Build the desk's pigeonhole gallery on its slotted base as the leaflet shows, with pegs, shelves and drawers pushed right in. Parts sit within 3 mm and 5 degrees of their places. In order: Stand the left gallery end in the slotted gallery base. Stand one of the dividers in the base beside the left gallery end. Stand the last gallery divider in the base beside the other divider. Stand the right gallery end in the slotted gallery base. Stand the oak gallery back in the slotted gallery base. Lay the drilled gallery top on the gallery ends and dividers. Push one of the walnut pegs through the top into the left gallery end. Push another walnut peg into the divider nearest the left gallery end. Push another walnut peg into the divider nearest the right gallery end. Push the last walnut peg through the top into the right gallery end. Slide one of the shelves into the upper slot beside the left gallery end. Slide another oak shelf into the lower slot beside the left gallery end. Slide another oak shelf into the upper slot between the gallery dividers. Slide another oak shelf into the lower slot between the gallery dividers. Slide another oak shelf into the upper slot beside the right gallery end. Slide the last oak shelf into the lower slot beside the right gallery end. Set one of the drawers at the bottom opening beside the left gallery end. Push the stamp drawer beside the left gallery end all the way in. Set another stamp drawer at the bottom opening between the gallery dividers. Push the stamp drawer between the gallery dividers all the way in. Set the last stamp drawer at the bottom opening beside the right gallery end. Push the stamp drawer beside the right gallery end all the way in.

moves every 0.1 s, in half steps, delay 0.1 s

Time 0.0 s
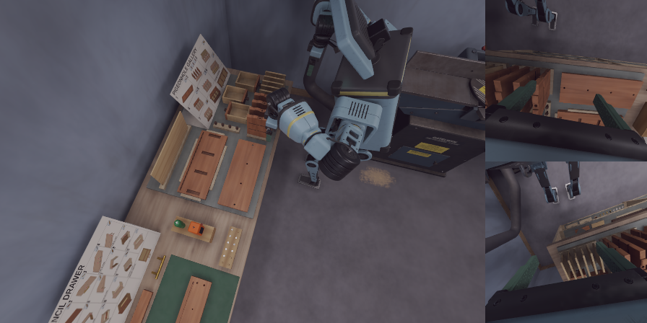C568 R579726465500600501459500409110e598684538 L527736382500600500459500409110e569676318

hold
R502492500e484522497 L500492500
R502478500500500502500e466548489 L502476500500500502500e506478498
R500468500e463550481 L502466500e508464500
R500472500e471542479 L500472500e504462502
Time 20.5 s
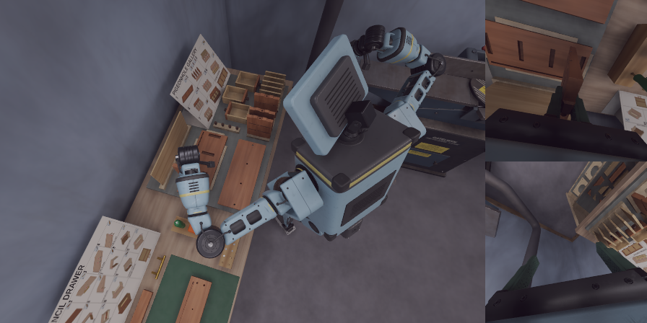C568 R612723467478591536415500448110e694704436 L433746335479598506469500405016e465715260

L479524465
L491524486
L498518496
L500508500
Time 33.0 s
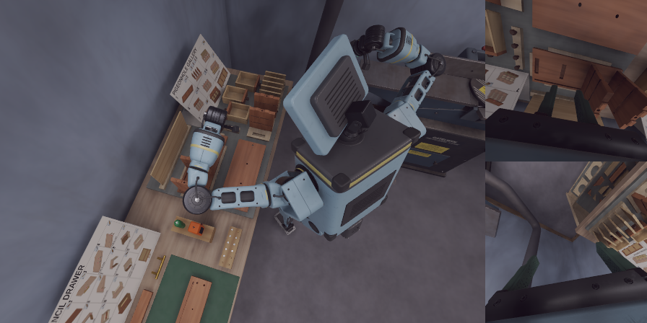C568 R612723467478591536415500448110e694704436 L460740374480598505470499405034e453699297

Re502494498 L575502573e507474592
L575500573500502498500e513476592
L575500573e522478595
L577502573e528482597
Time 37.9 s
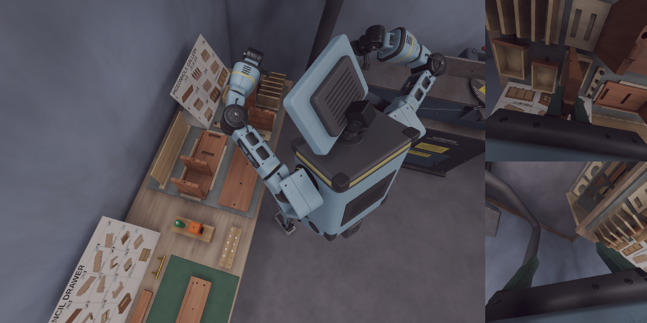C568 R612723467478591536415500448110e695703436 L493743446480598506469499405016e484693368

L433500416
L438500408e433494410
L442502408e441498410
L442504408e448500408
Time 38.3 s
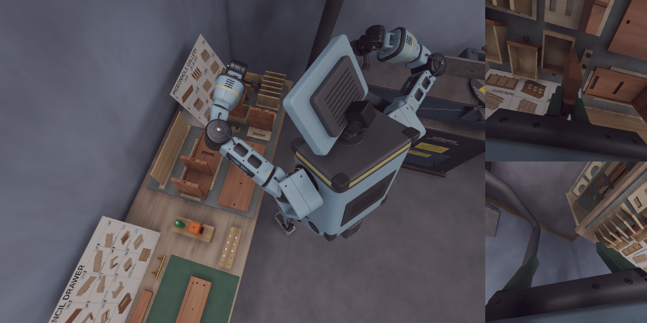C568 R612723467478591536415500448110e695703436 L477744429479598506469500405016e468693351

L441504410500500502500
L440502408
L440504408
L440502408
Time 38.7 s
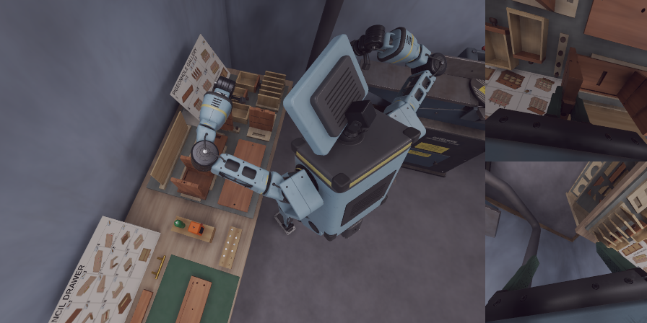C568 R612723467478591536415500448110e695703436 L464745409479598507469500405016e458694330

R500500500 L440502408e482510405
L443504410
L449512422
L458522438
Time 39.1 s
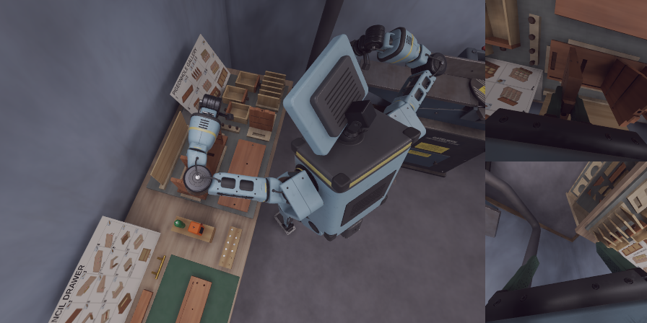C568 R612723467477591536415500448110e695703436 L451746389479598507469500405016e453698308

L475526463
L489524484
L496518496
L500510500
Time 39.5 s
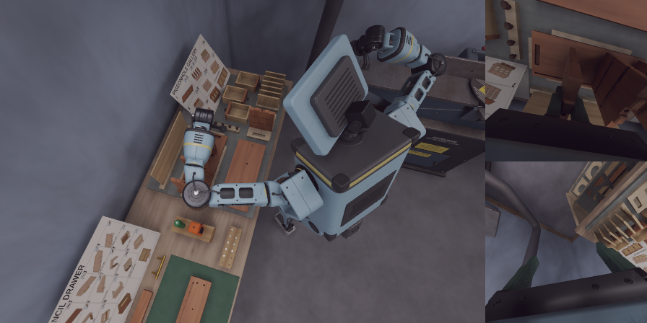C568 R612723467478591536415500448110e695703436 L444752379479598506469500405016e453702299

L500502500
hold
hold
hold
L506504496
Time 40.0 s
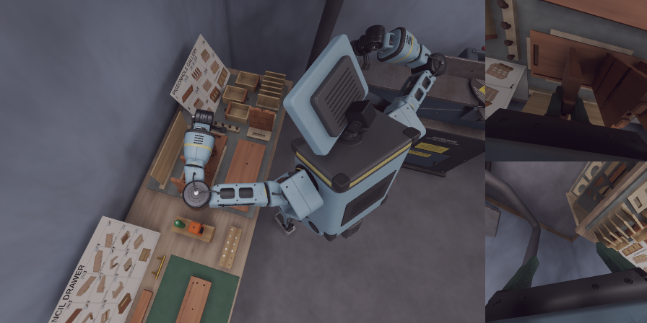C568 R612723467478591536415500448110e694703436 L444753379479598506469500405016e453702299

L512510494498498500500
L508514494
L502516498
L500518500
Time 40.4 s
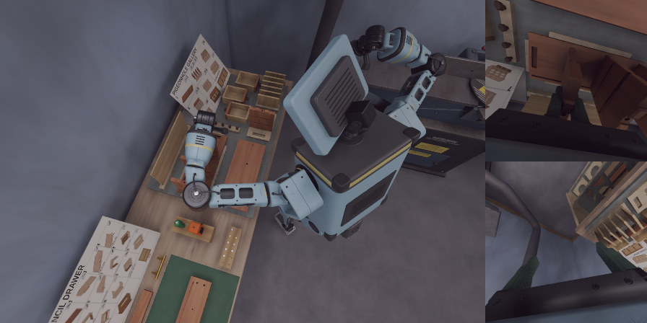C568 R612723467478591536415500448110e694703436 L446755378479598505470499405016e453703298

L498520500
hold
L500502500500500500500
hold
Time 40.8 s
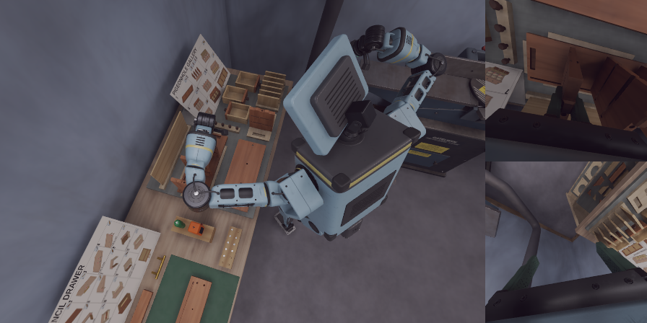C568 R612723467478591536415500448110e694703436 L446758378480598505470499405016e452704298

hold
L500504500500500500518
hold
hold
hold
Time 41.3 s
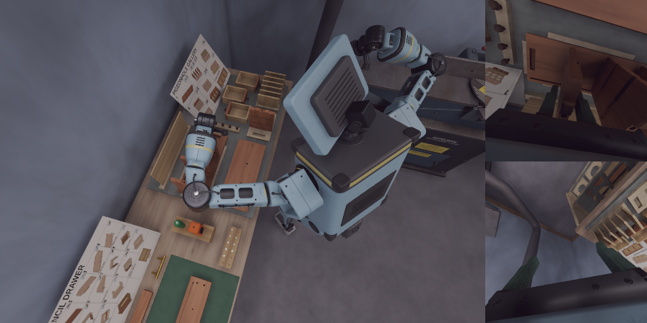C568 R612723467478591536415500448110e694703436 L446758378480598505470499405034e452704298

L500492500
L500480500
L500460500
L502434500e502476502
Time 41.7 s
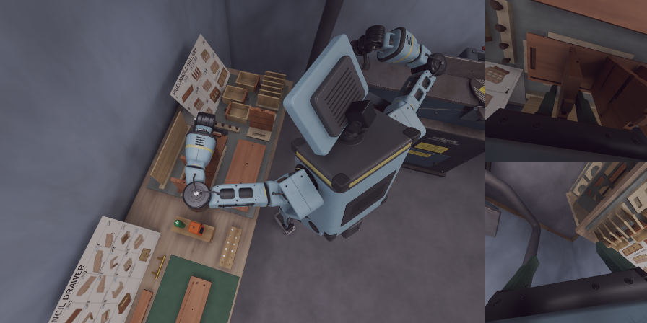C568 R612723467478591536415500448110e694703436 L446756378480598506470499405034e452704298

L518426509e505466514
L547438524
L572460539
L588490547
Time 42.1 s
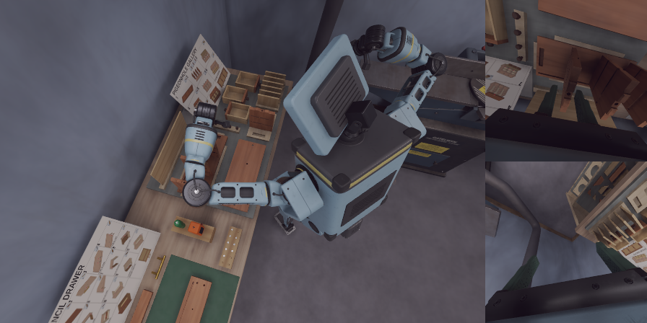C568 R612722466477590536415500448110e695703436 L450742381480598506470500405034e453698301

L596498550e507478568
L598500550e513474574
L598500550e517474577
L598500550e523476581
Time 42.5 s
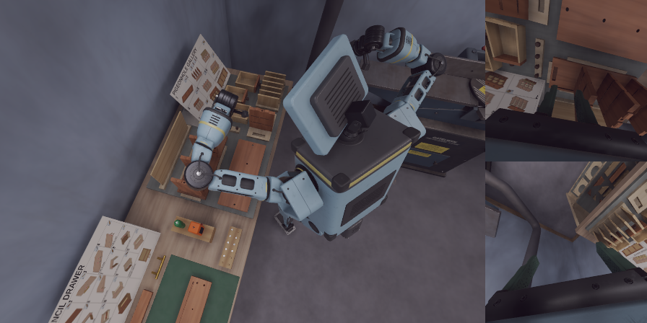C568 R612723467478591536415500448110e694703436 L471741391479598505470499405034e455693316

L596504550e527482583
L598500550e533484585
L598502550e541482587
L598502550e547484584
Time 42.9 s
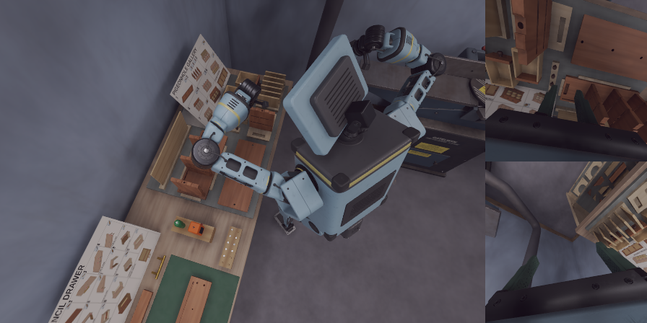C568 R612723467478591536415500448110e694703436 L492741402479598505470499405034e461688335

L592500547500502498500e551488580
L582500541e549488566
L563504532e542496554
L541498522
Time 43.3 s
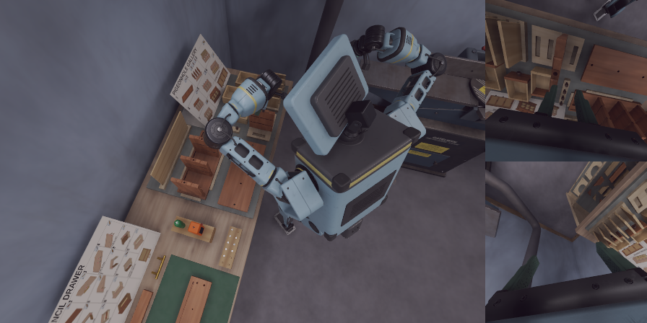C568 R612723467478591536415500448110e694703436 L512741412480598505470498405034e472685352

L525500513
L512500506
L506500502
hold
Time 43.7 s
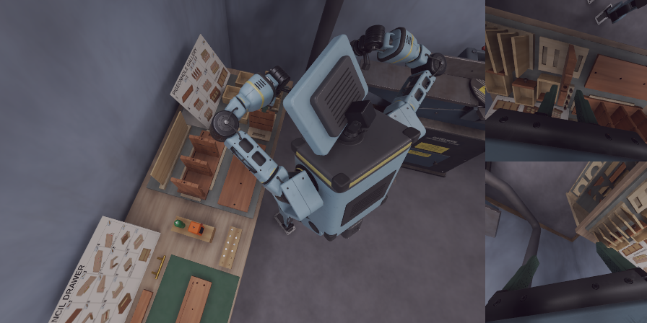C568 R612723467478591536415500448110e694703436 L519741416480598505470499405034e476685358

hold
hold
L498510500
L496522502500500502500
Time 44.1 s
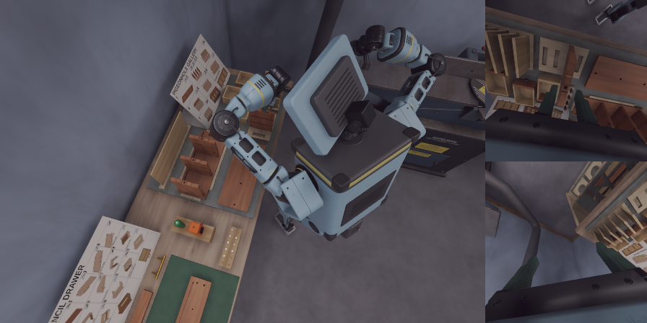C568 R612723467478591536415500448110e694703436 L519741416480598505470499405034e477685358

L494538502
L496552502
L496560502
L498556500
